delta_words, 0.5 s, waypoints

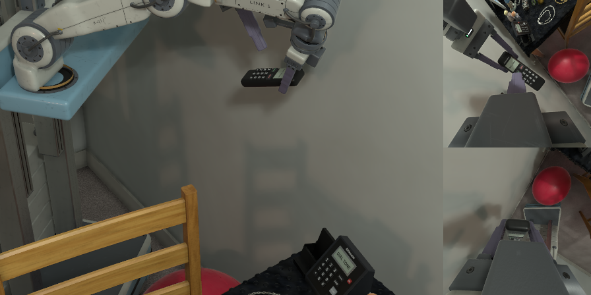R 167 711 1255, -11 88 46, -52 34 -79, 46. L 102 649 1294, 47 82 -32, -87 48 -5, 0. Camera 1085, 2 58 81, 100 -3 0

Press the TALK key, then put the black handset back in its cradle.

R right 32 down 52 near 55 tipnear 7 ccw 13 tipright 15 close 10 L left 25 down 25 away 36 tipnear 1 ccw 17 tipleft 9 open 80
